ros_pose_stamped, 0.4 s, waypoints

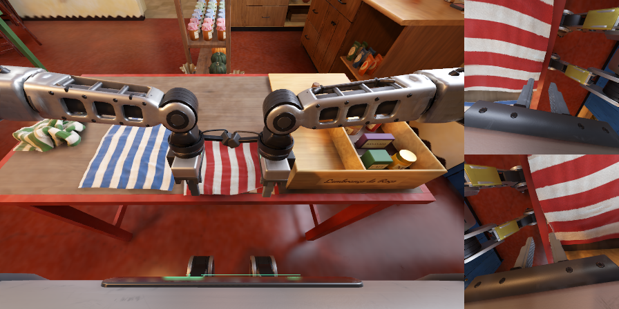R 300 -85 856, -20 0 -98, 98 0 -20, 30. L 304 91 856, -21 0 -98, -98 0 21, 30. Base. Head 0 54. Camera 113 0 1256, 58 0 -81, 0 -100 0
right_pose: {position: {x: 0.3002, y: -0.0847, z: 0.8564}, orientation: {x: -0.704, y: -0.703, z: 0.073, w: 0.072}}
right_gripper: {position: 0.0304}
left_pose: {position: {x: 0.3043, y: 0.0908, z: 0.8561}, orientation: {x: 0.703, y: -0.703, z: -0.075, w: 0.073}}
left_gripper: {position: 0.0303}
base: {forward: 0.0000, left: 0.0000, turn_left: 0.000}
head: {pan: 0.000, tilt: 0.948}

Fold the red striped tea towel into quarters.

right_pose: {position: {x: 0.3010, y: -0.0771, z: 0.8589}, orientation: {x: -0.743, y: -0.664, z: 0.062, w: 0.063}}
left_pose: {position: {x: 0.3246, y: 0.0963, z: 0.8586}, orientation: {x: 0.663, y: -0.743, z: -0.065, w: 0.065}}
head: {pan: 0.001, tilt: 0.946}
